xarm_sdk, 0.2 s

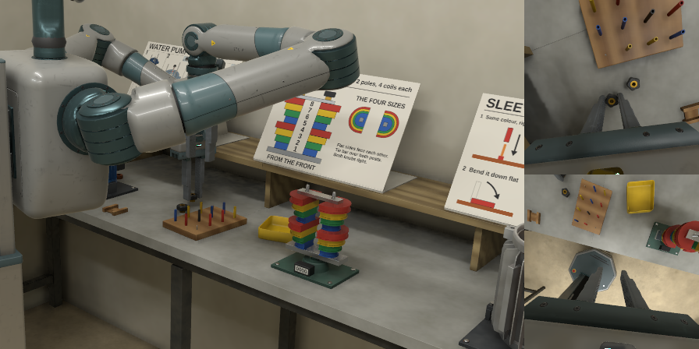R 383 -45 262, 0 0 -100, 37 -93 0, 43. L 573 289 35, 0 0 -100, -100 -8 0, 30. Base. Camera -483 -1404 707, 58 76 -29, 80 -60 5
right.set_servo_cartesian([382.8, -45.3, 262.3, 180.0, 0.0, 21.4])
right.set_gripper_position(285)
left.set_servo_cartesian([573.4, 289.2, 34.5, 179.9, -0.3, -85.2])
left.set_gripper_position(196)
base.move(0.0, 0.0, 0.0)

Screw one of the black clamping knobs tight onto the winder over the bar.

right.set_servo_cartesian([382.2, -75.1, 262.7, 180.0, 0.0, 21.4])
left.set_servo_cartesian([573.5, 247.8, 80.6, 179.9, 0.2, -85.9])
left.set_gripper_position(8)
base.move(0.1, 0.1, 0.0)
